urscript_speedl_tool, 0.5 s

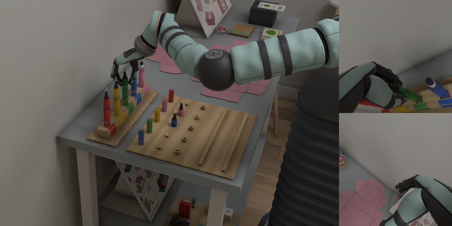R 302 342 1406, 0 100 0, -87 0 50, 81, tips 13 -10 103, 18 89 104, 3 90 105. L -97 652 1129, -1 100 1, 99 0 12, 14, tips 12 -26 105, 20 -53 105, 5 -52 106. Base. Camera 765, 3 56 83, 100 -5 0

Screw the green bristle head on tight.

speedl(in_tool([0.000, 0.000, 0.000, 0.00, 0.00, 0.00]), a=5) # right
rq_move(0) # right
set_thumb([0.000, 0.000, 0.000]) # right
set_index([0.000, 0.000, 0.000]) # right
set_middle([0.000, 0.000, 0.000]) # right
speedl(in_tool([-0.001, 0.000, 0.001, -0.01, 0.00, 0.48]), a=5) # left
rq_move(255) # left
set_thumb([0.004, -0.034, -0.013]) # left
set_index([-0.003, 0.013, -0.005]) # left
set_middle([0.000, 0.016, -0.007]) # left
set_base([0.000, 0.000, 0.000])
